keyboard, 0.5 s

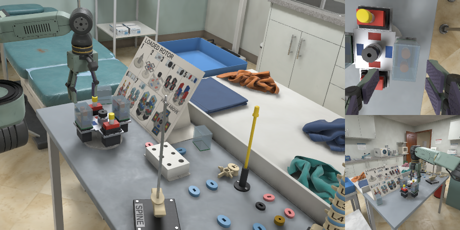R -245 598 1196, 0 100 1, -80 0 -59, 64. Base. Camera 788, 4 48 88, 100 -8 0

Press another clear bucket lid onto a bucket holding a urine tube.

> d8 w88 q20
